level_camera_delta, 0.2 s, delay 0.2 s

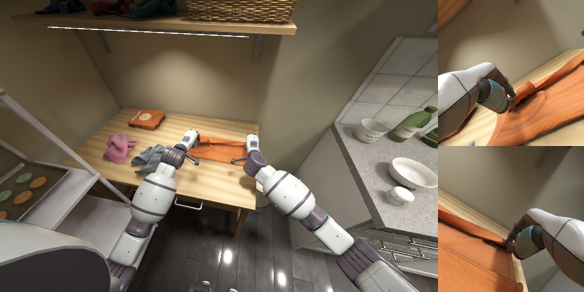R 182 649 594, 11 81 57, 17 -58 80, 0, tips 23 56 150, 30 70 154, 6 66 152. L -133 626 596, 11 83 55, -18 56 -81, 0, tips 22 -54 151, 29 -71 155, 6 -66 153. Base. Head 12 48. Camera 1507, 0 74 67, 100 0 0

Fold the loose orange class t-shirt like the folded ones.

R499505497508500498500t502516493i499483493m501495498 L497520485507500498500t503481492i500518492m501505498 B500500500
